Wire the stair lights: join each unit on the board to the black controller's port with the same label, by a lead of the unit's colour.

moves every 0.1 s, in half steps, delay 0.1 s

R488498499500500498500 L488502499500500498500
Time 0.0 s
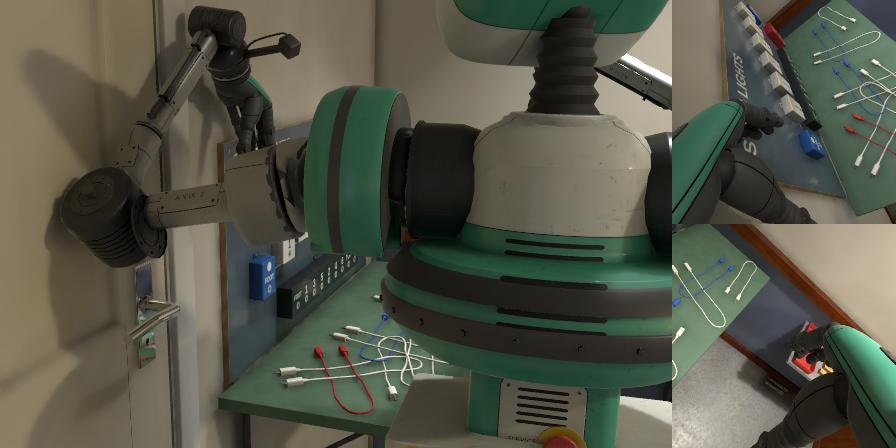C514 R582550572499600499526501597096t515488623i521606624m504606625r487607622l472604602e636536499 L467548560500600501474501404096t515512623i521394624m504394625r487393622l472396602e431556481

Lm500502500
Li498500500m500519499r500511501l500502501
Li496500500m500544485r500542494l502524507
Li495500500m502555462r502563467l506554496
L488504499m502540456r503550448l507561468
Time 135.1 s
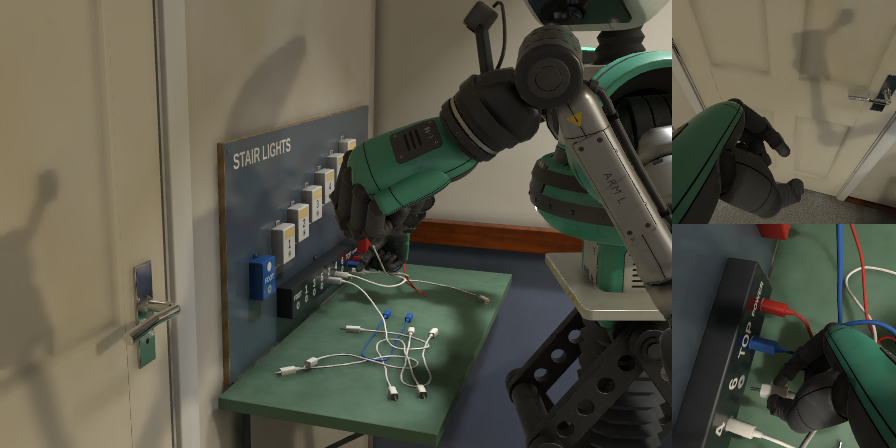C514 R516631681430568477528555579001t515535624i517557625m507545563r490543556l478542551e604529655 L506545427489581558598500520014t515474624i515433625m506457574r490459566l479461560e586574413

R508500523 B503511500
R506500521 B502510500
R505500515 B502508500
R505500511 B502506500
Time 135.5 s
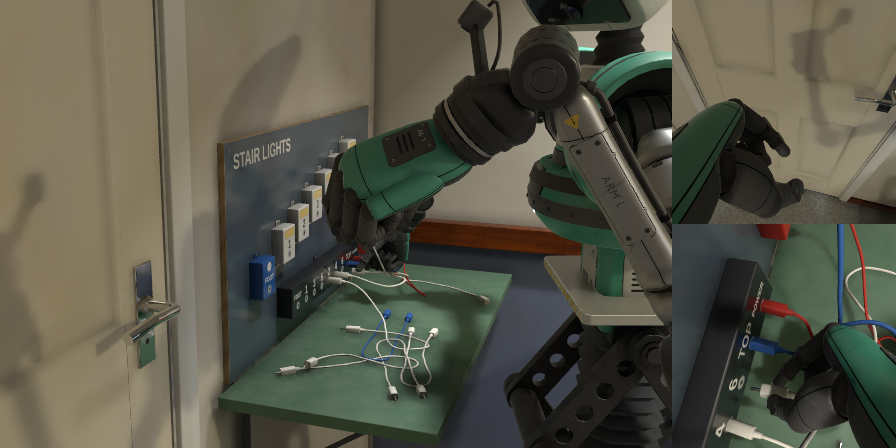C514 R516631681430568477528555579001t515535624i517557625m507545563r490543556l478542551e603529651 L505545423489581558598500520014t515474624i515433625m506457574r490459566l479461560e584574409

B501504500
R501502506t501513496i501487495
Rt500508498i500491498
Rt500507498i500493498m500500501
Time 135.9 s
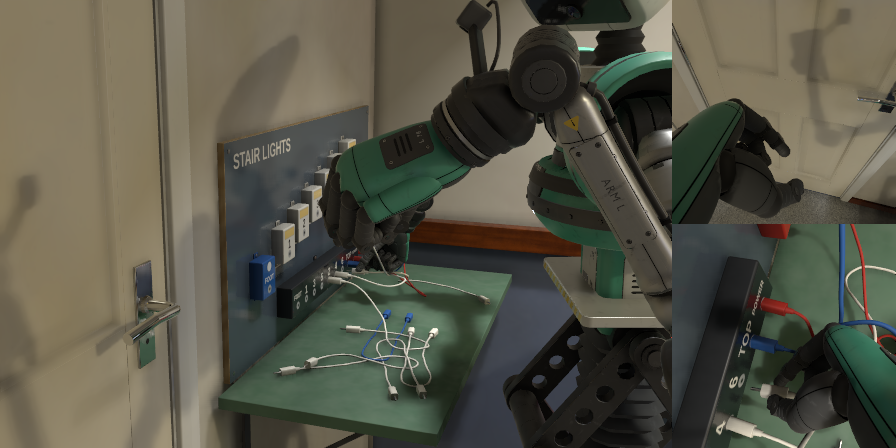C514 R516631681430568477528555579002t515535624i516557626m507545562r490543556l478542551e603529650 L504545422489581558598500520014t515474624i515433625m506457574r490459566l479461560e584574408

R500500500m500500502r500500501l501500501
Rt501508498i502491497
hold
hold
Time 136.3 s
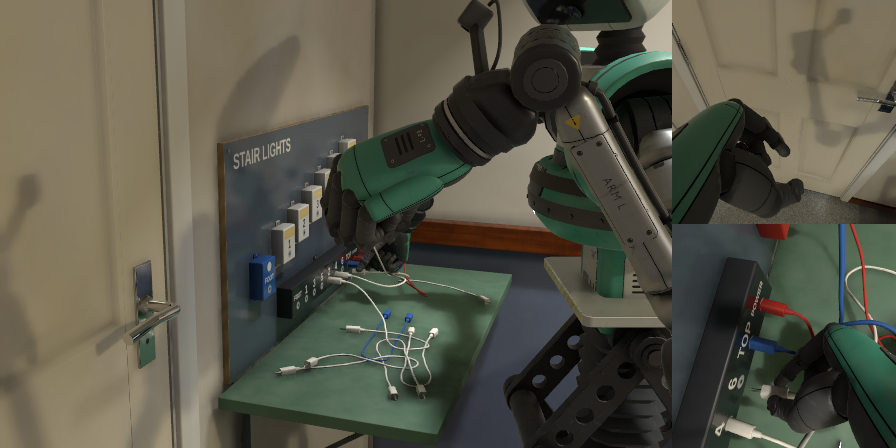C514 R516631681430568477528555579002t515534625i516557626m507545564r490543557l479542552e603529650 L504545422489581558598500520014t515474624i515433625m506457574r490459566l479461560e584574408

hold
R498498500500510500500
R496498500500520498500
R492498499500524498500t501509498r500500501l500499501
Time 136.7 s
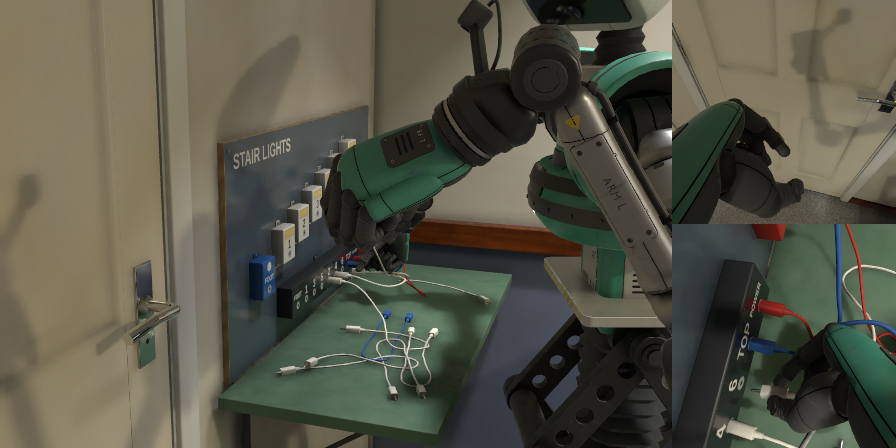C514 R516631682429569482534555577002t515534625i517557626m507545564r490543557l479542552e602529650 L505545422488581558598500520014t515474624i515433625m506457574r490459566l479461560e584574408

R492498499498522500500t501508498
R492498501498514500500
R490498503m500499501
R488500503
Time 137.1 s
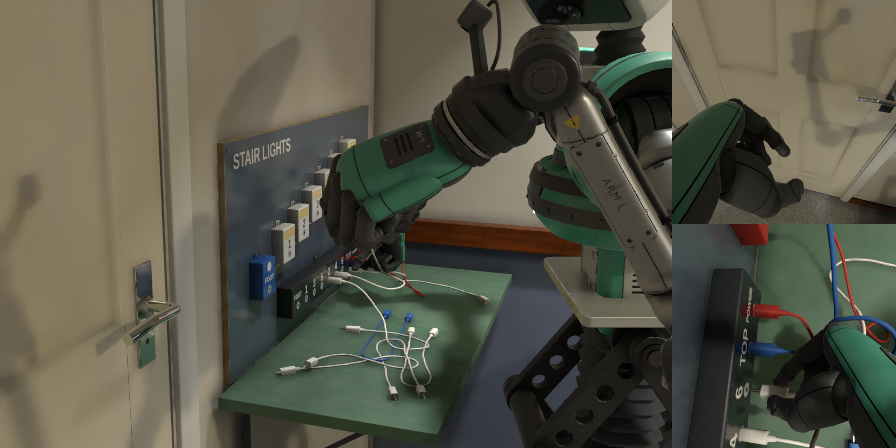C514 R514630682428569489542555572002t515534625i517557626m507545565r490543558l478541553e601531650 L505545422489581558598500520014t515474624i515433625m506457574r490459566l479461560e584574408

R490500503
R494500503
hold
hold
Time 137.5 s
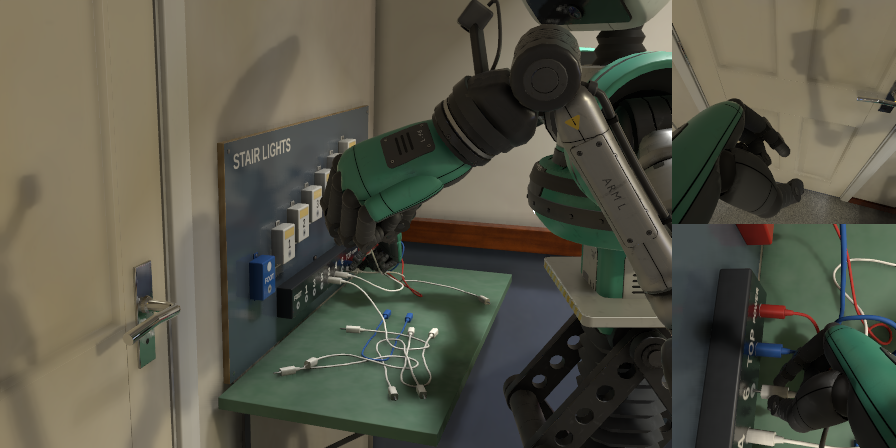C514 R513630683428569489542555572001t514534625i517557626m507544565r490543558l478541553e600531650 L505545422489581558598500520014t515474624i515433625m506457574r490459566l479461560e584574408

Rt502510497i501490497
R494498499500504500500t502508498i501491498m500501499r500500499
R490498499500506498500t502509497i501490497
R488498499
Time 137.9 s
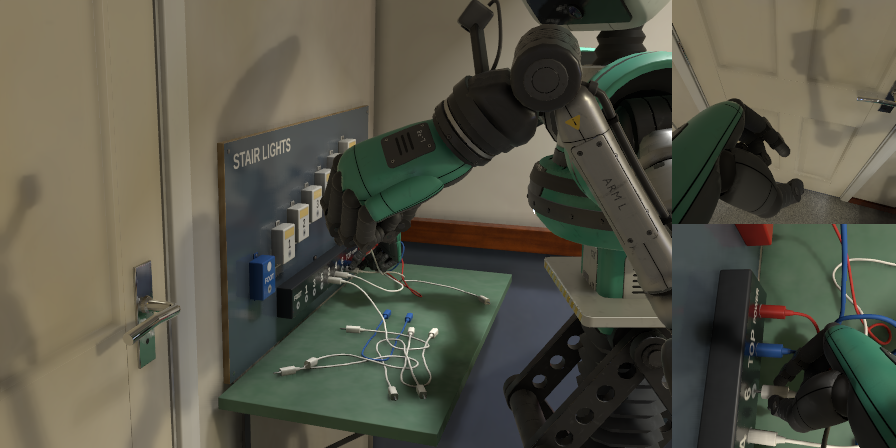C514 R512630683429569491544555571001t514535625i516558626m507545565r490543557l478541553e599532650 L505545422488581558598500520014t515474624i515433625m506457574r490459566l479461560e584574408

R488500501500502500500t502511497i502488496l500501499
Rt502512497i502487496m500500499
R492498499t502514496i502485495r500501499
Rt502515496i502484494m500500499
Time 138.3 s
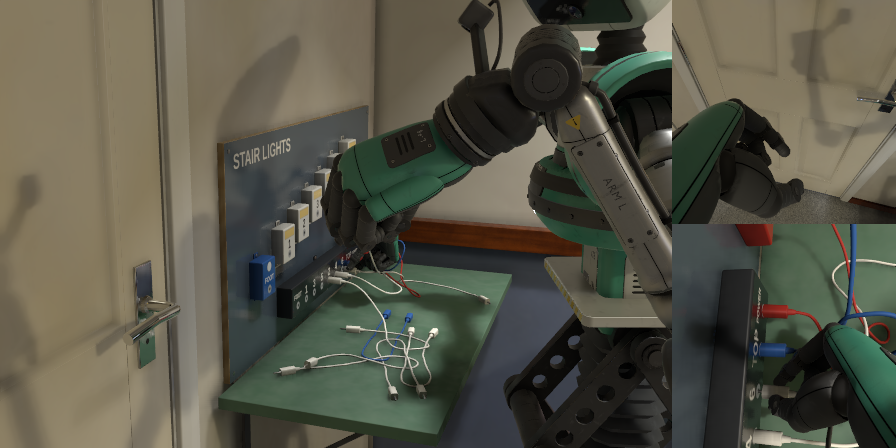C514 R511630683429570492545555571001t513535624i516558627m507545564r490543557l478542552e599532650 L505545422488581558598500520014t515474624i515433625m506457574r490459566l479461560e584574408

R494500499t503516495i503482493
Rt504519493i504479491
R490500499t505529488i506470486
R484500498t505532486i505467483
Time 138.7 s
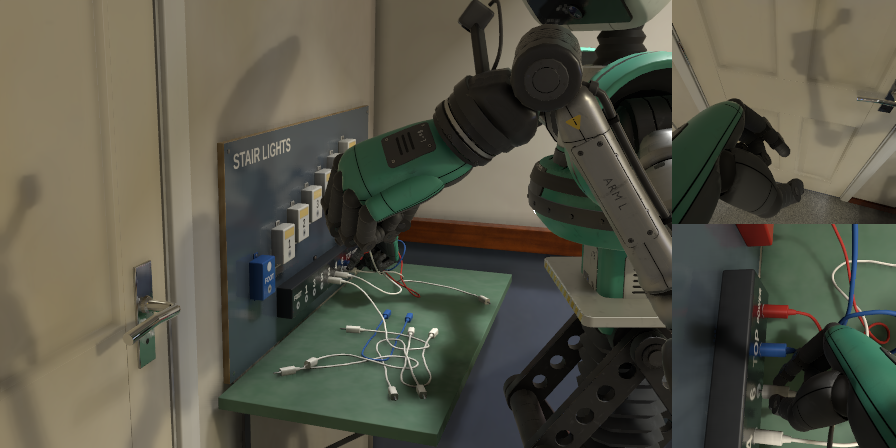C514 R511630683429570492545554571000t513536624i517557626m507545563r490543557l478542552e599532650 L505545422488581558598500520014t515474624i515433625m506457574r490459566l479461560e584574408

R482500498i505467483
R480500498t506531486
R476500500l500500499
R474502498
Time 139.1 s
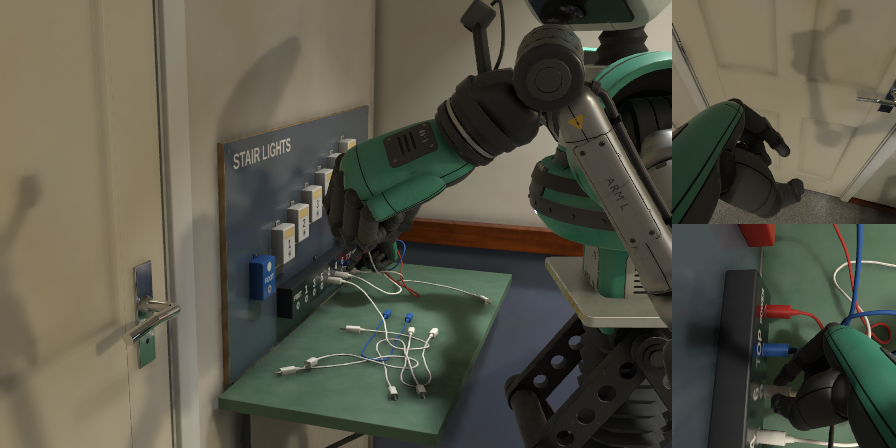C514 R510630683429570492545554571000t512537624i516558626m507545563r490543556l478542551e598533650 L505545422488581558598500520014t515474624i515433625m506457574r490459566l479461560e584574408

R478502496
hold
R480502496
hold
hold
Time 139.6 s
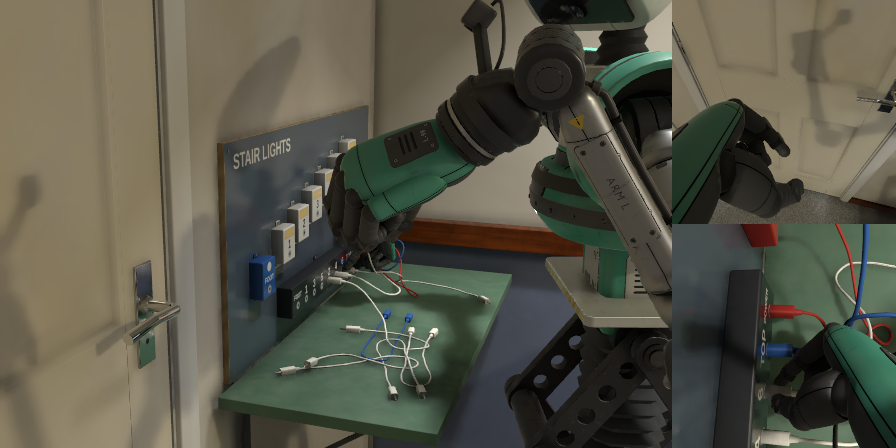C514 R509630683429570492546554571000t511538624i516558626m507545563r490543556l478542551e597534650 L505545422488581558598500520014t515474624i515433625m506457574r490459566l479461560e584574408

hold
R482504494
R490504497
R500502500
R504502500
R506502501
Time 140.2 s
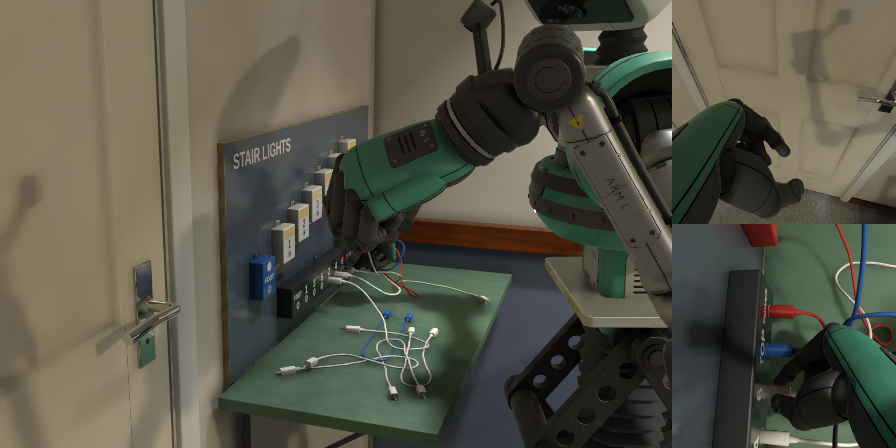C514 R510630683429570492545554571000t512537624i516557626m507545563r490543556l478542551e598533650 L505545422488581558598500520014t515474624i515433625m506457574r490459566l479461560e584574408

R506500501
Rt506529487i506469485m500500499r500500499
Rt505525490i505473488
Rt505528488i505470486
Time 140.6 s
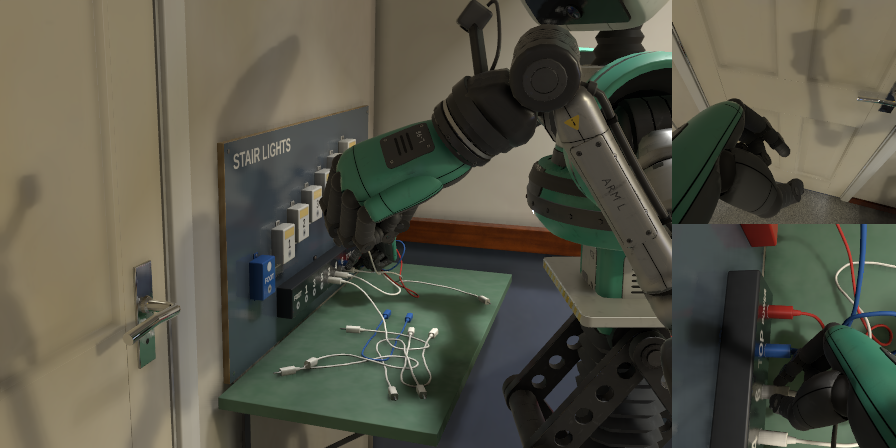C514 R510630684428569491544555571000t513536625i516557626m507545563r490543556l478542551e598532650 L504545422488581558598500520014t515474624i515433625m506457574r490459566l479461560e584574408

Rt505529487i506469485
R506500501t504521491i504478490m500500502r500499502l501500501
Rt502504498i500496497m500499507r500499503l501499503
R508498501t502492500i499509499m500498508r500497508l501498507
